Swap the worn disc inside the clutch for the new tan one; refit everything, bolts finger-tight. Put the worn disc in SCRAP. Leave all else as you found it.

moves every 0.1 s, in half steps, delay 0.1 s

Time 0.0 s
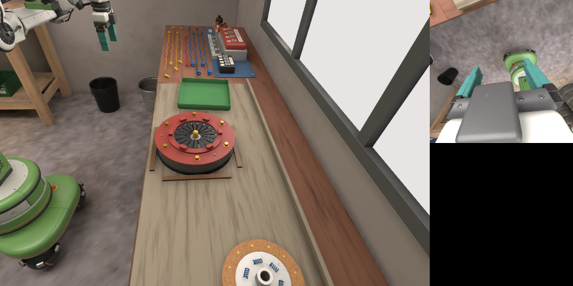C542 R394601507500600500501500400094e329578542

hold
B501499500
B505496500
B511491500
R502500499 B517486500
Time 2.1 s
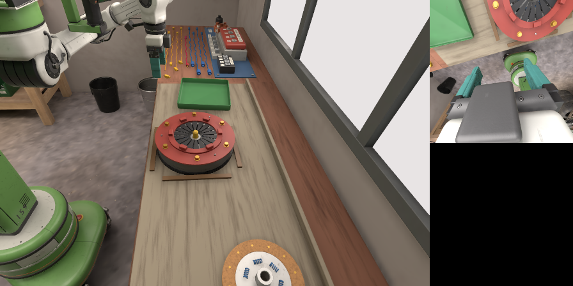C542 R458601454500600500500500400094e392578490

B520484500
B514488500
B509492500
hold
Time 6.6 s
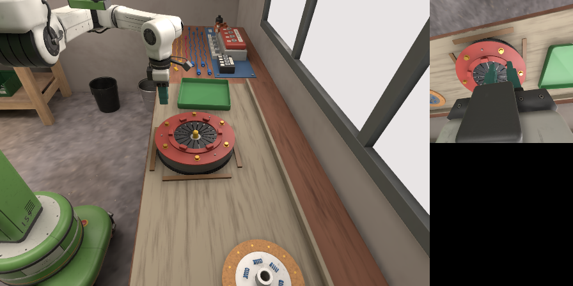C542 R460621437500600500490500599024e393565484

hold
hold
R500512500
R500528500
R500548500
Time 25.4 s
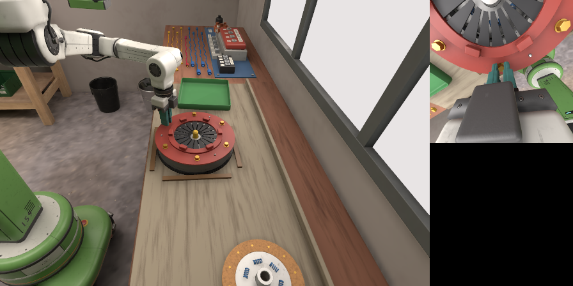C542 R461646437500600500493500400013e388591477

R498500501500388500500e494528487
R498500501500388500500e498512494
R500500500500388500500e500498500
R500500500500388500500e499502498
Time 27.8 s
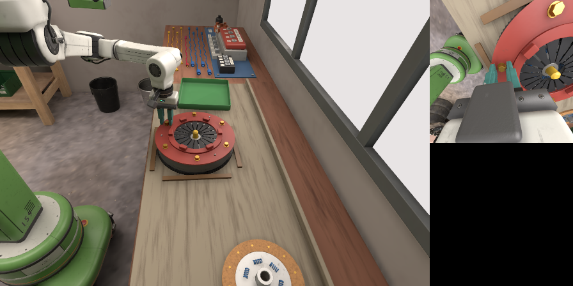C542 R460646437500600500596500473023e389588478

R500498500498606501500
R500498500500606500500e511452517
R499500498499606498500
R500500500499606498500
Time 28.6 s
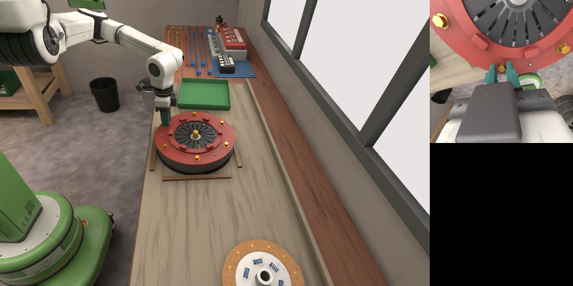C542 R460646437500600500469500405023e394570483

R500500500500606500500
R500498500500606500500e517462504
R499500498500606500500
R500500500500606500500
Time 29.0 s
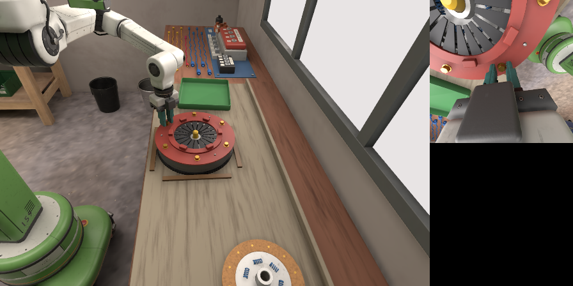C542 R461646437500600500417500445023e397563484

R500500500500604500500e498500501
R500498500500604500500
R500500500500598500500e498500501
R500500500500564500500
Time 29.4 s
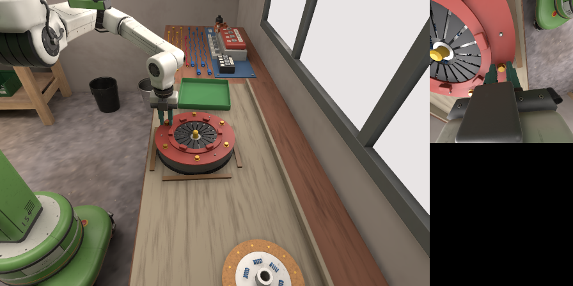C542 R460646437500600500402500522023e398562484

R500500500499526498500
hold
hold
hold
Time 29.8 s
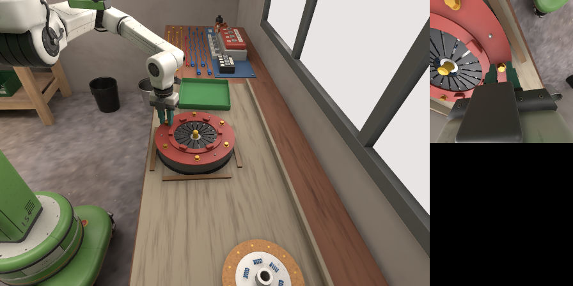C542 R461646437500600499404500527023e397562484

R500498500500500500485
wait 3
R499500498
hold
hold
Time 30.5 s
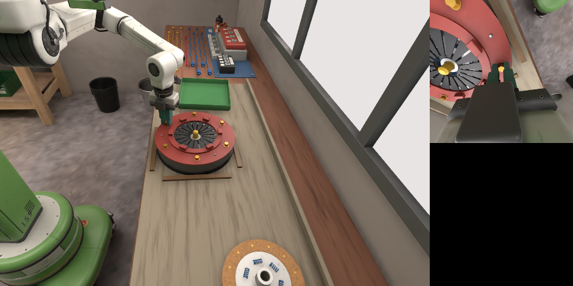C542 R461646437500600500404500527013e397562484

hold
R499500498501476502500
R499500498501434502500
R499500498500404500500
R499500498500394500500
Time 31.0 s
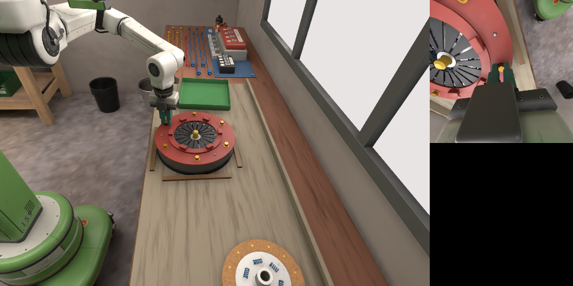C542 R461646437500600500400500497013e396566484

R499500498500392500500
R499500498500392500500
R500500500500392500500
R500500500499392498500
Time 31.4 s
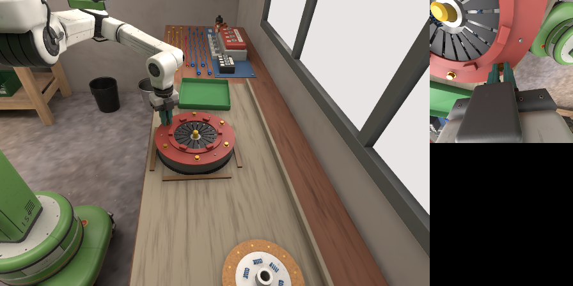C542 R460646437500600500430500428013e393574482

R500500500499394498500
R500500500500394500500
R500500500500392500500e488542486
R500500500500392500500
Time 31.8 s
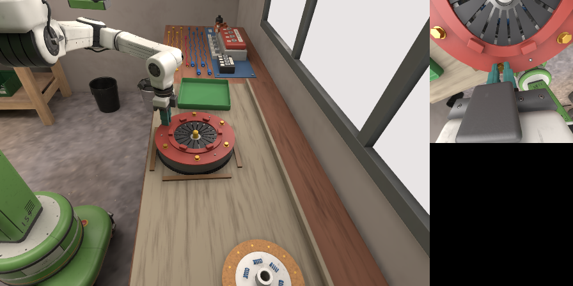C542 R460646437500600500510500400013e390583480

R500500500500392500500
R500498500500392500500e490544482
R500498500500394500500
R500498500500394500500e494530487
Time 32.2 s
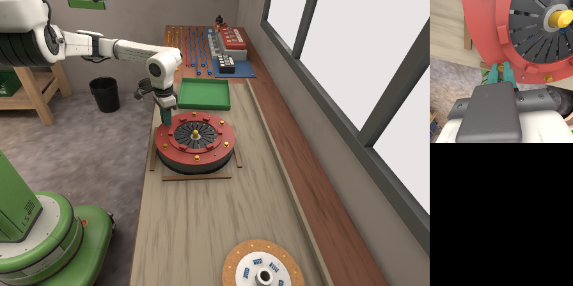C542 R460646437500600500570500429013e388593476

R500496500500392500500e498512494
R498496501500392500500e499502498
R498496501500416500500e500492503
R500498500500456500500
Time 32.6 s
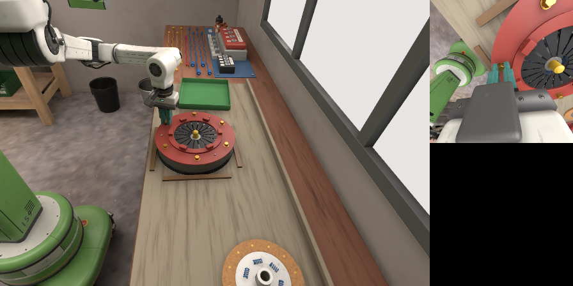C542 R460645437500600500600500502013e387594475

hold
hold
hold
R500488500
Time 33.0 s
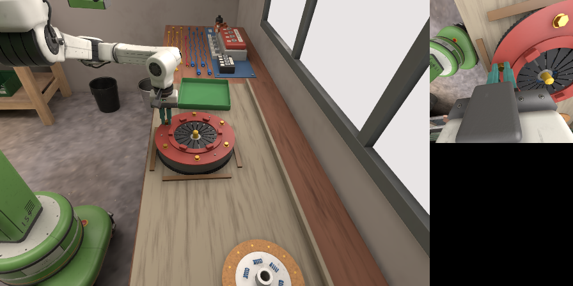C542 R460645437500600500600500508013e387594475

R500476500
R498464501e506478510
R498462504500502500500e507460518
R502468521500512500500e501442523
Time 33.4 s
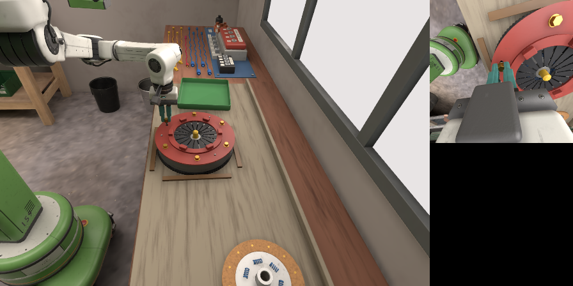C542 R460639438500600500600500507013e388589478

R503478544500524500500e486444520
R503490576500536500500e472454513
R504498598500548500500
R506500610500552500500
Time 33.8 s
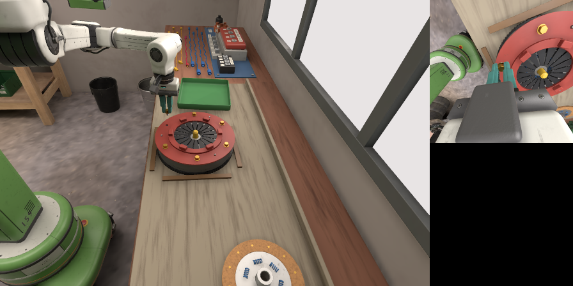C542 R461636449500600500599500487013e384579481

R506504607500554500500
R506526581502554499500
R503550550502554499500
R501566523502544499500
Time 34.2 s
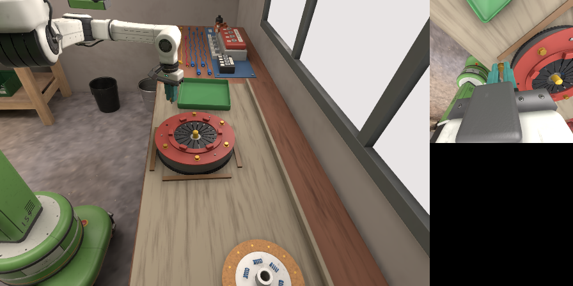C542 R462640468500600500587500451013e381578481

R499572508500532500500
R500570500500518500500
R500562497
R500544497
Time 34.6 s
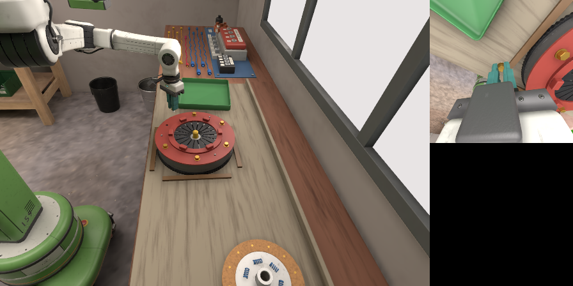C542 R462655470500600500576500435013e381585479

R499524498
R500510500
hold
hold
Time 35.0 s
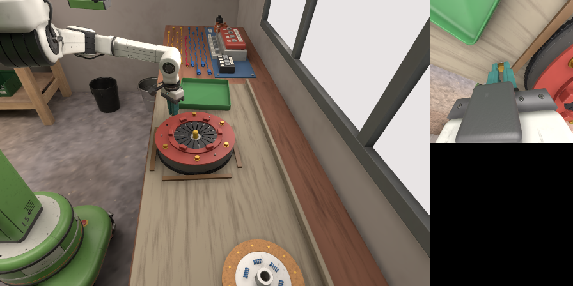C542 R462659470500600500576500435013e381587478

R500500500
hold
hold
hold
R500500500500500500511
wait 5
